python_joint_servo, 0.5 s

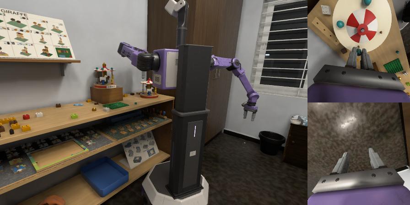R joints 143 84 -74 67 50 -41 -25, -15 -729 652, 0 0 -100, 100 7 0, 60. L joints 110 17 72 71 -36 -103 151, 575 65 980, -1 0 -100, -93 36 1, 16. Torso joints 706. Base. Camera -896 618 1120, 88 -40 -24, -41 -91 3
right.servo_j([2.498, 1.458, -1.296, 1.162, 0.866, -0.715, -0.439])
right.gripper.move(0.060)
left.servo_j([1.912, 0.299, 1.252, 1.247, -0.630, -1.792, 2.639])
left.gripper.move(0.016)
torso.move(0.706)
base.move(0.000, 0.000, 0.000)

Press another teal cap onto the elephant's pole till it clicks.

right.servo_j([2.498, 1.459, -1.295, 1.160, 0.864, -0.715, -0.438])
left.servo_j([1.908, 0.299, 1.249, 1.248, -0.638, -1.782, 2.634])
left.gripper.move(0.000)
